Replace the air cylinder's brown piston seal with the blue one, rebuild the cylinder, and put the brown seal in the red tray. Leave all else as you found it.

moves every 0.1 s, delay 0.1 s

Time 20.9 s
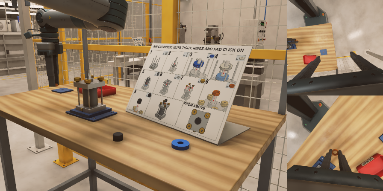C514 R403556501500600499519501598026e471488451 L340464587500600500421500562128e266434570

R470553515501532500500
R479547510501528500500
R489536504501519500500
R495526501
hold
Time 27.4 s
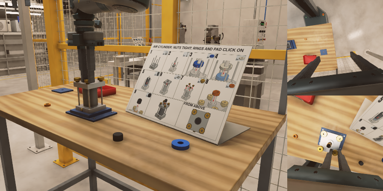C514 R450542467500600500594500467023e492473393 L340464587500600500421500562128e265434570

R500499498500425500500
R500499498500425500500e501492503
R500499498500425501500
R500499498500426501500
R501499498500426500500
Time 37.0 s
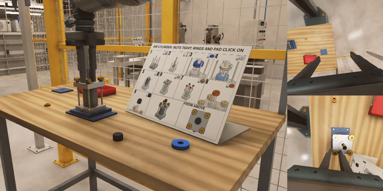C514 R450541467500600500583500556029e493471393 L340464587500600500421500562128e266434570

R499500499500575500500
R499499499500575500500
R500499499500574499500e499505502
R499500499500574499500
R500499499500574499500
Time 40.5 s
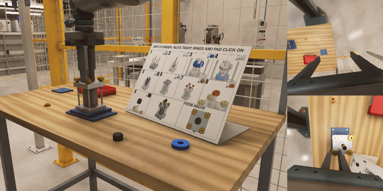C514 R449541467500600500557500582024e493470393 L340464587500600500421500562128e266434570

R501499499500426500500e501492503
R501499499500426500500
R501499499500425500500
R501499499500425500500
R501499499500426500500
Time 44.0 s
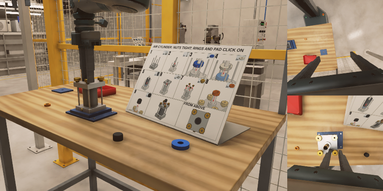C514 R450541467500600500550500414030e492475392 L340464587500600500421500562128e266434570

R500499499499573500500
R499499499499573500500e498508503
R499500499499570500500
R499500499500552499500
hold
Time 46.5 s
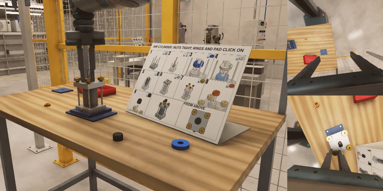C514 R450541467500600500583500556023e493471393 L340464587500600500421500562128e266434570

R500499498500427500500
R501499499499427500500
R501499499499427500500
R500499499500427500500e501492504
R500499499500427500500
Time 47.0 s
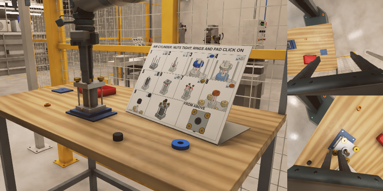C514 R450541467500600500500500600023e493468394 L340464587500600500421500562128e265434570

R500498499500426500500
R500497499500426500500
R500496499500426500500
R500495499500426500500e501492503
R500495499500426500500e502490501
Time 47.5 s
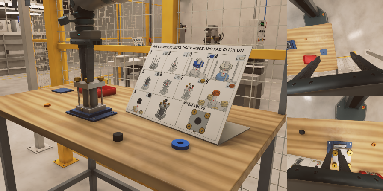C514 R450540467500600500411500546023e494465394 L340464587500600500421500562128e266434570

R500494499500425500500e501490503
R500494499500429500500e501492502
R499495499500448500500e501494502
R499497499500470500500
hold
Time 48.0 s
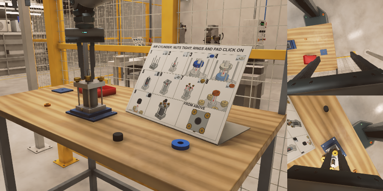C514 R450539467500600500403500475023e494462395 L340464587500600500421500562128e266434570

hold
hold
hold
R500488500501518500500
R500476503501536500500
R499461514500551500500
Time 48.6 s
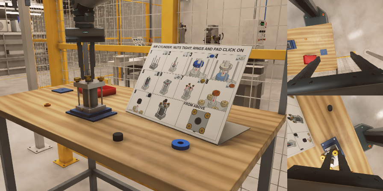C514 R450538467500600500402500479023e494461394 L340464587500600500421500562128e266434570

R499456526500557500500e500479528
R498465543499559500500
R498482555499559500500
R497503562500560500500
R497518563500560499500
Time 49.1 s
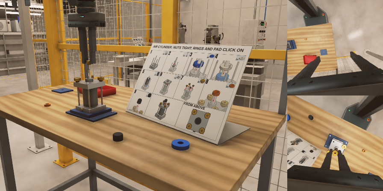C514 R449525480500600499415500553023e493457410 L340464587500600500421500562128e266434570

R497531560501560499500
R497539556501560499500
R498546551501560499500
R498551547501560499500e482531542
R499555542501560499500e481536536
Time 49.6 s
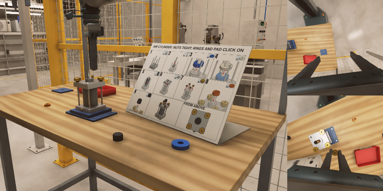C514 R448538503499600498479501598023e487466430 L340464587500600500421500562128e265434570

R499559538502560499500e480538532
R499562532502560499500
R499564525501559499500
R500559516501554499500
R500551509501546499500
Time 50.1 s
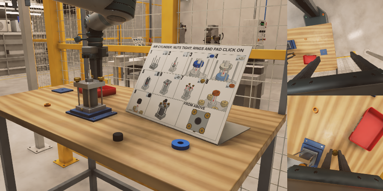C514 R448561517499600499556502583023e479481440 L340464587500600500421500562128e265434570

R500538503501531499500
R500527500501517499500
R500515498
hold
hold
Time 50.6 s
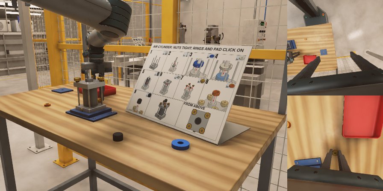C514 R448574519500600500581500559023e477488441 L340464587500600500421500562128e265434570

hold
hold
R500501499500500500514
R500501499500500500513
hold
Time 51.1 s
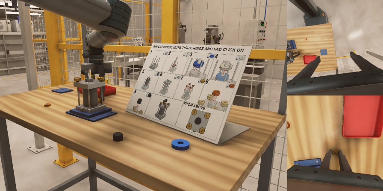C514 R448575519500600500581500558036e477489441 L340464587500600500421500562128e265434570

hold
R500493498500502500500
R500481498500506500500
R500468498500518500495
R500457497500536500500
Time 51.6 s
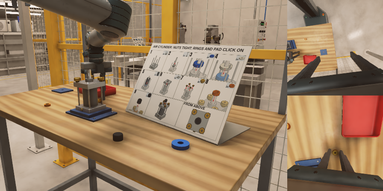C514 R448569519500600500587500550031e477487441 L340464587500600500421500562128e265434570

R500452495500552500500
R500449492500562500500
R500449489500566500500
R500450485500568500500
R500452479500568500500e510486487
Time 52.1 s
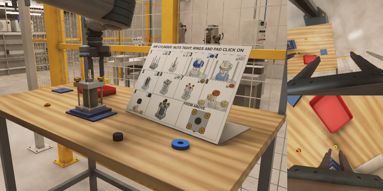C514 R448552517500600500598500479031e481482438 L340464587500600500421500562128e265434570

R499455474500568500500e511486484
R499460467499568500500
R499466461499568500500
R499474456499568500500
R499484452500568500500
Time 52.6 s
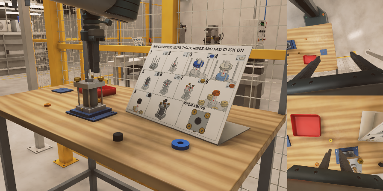C514 R447537505500600500543500410031e486478428 L340464587500600500421500562128e265434570

R498494451500569500500
R499503455499569500500
R499506464499558501500
R499505478499538501500
hold
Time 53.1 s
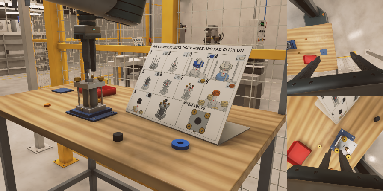C514 R447536489500600501462500407031e488481415 L340464587500600500421500562128e265434570

R499501496
hold
hold
hold
R500506498500508500500
R500512499500515500500
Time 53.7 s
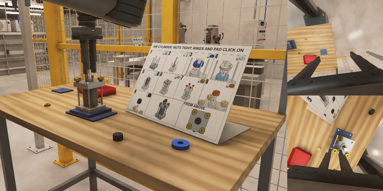C514 R447537488500600500456500410031e488482415 L340464587500600500421500562128e265434570

R500515499500516500500
R500513499500512500500
R500509499
hold
hold
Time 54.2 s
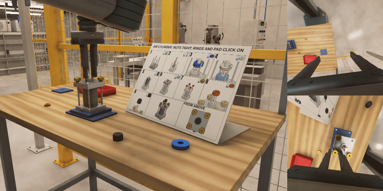C514 R447542488499600500443499418031e487485414 L340464587500600500421500562128e265434570

hold
R500499499500501500469
hold
hold
hold
